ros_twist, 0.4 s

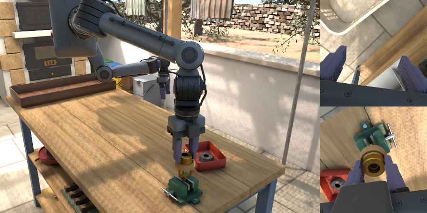R 251 -760 934, 0 1 -100, -100 -9 0, 40. L 525 210 778, 7 -6 -100, -58 -82 1, 94. Camera -48 -1444 1370, 29 89 -36, 95 -31 1

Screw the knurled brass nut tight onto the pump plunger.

right_twist: {linear: {x: 0.000, y: 0.000, z: 0.000}, angular: {x: -0.01, y: 0.01, z: -0.37}}
right_gripper: {position: 0.030}
left_twist: {linear: {x: 0.000, y: 0.000, z: 0.000}, angular: {x: 0.00, y: 0.00, z: 0.00}}
left_gripper: {position: 0.094}
